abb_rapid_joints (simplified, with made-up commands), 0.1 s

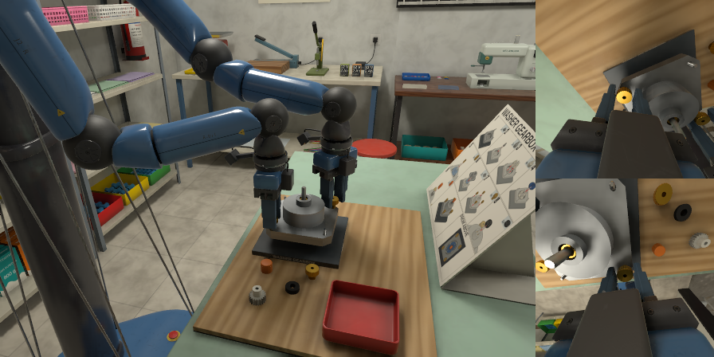R joints -20 12 87 0 -99 26, 484 -71 932, 0 0 -100, -10 -99 0, 32. L joints -20 40 43 0 -82 -26, 618 24 932, 0 -1 -100, -71 -71 0, 32. Torso joints 825. Base. Camera 577 -752 1367, -13 89 -44, 99 13 -3
T_ROB_R: MoveAbsJ [-19.9,11.7,87.5,-0.2,-99.3,25.8], v10, fine, tool0;
T_ROB_R: g_MoveTo 31.9;
T_ROB_L: MoveAbsJ [-19.5,39.5,43.2,0.2,-82.5,-25.6], v10, fine, tool0;
T_ROB_L: g_MoveTo 32.4;
Set_torso [825.0];
Set_base [0.0,0.0,0.0];

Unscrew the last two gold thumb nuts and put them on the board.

T_ROB_R: MoveAbsJ [-19.6,11.6,87.6,0.3,-99.2,53.4], v20, fine, tool0;
T_ROB_L: MoveAbsJ [-19.6,39.7,42.9,0.1,-82.5,-53.6], v20, fine, tool0;
Set_base [0.0,-0.1,0.0];
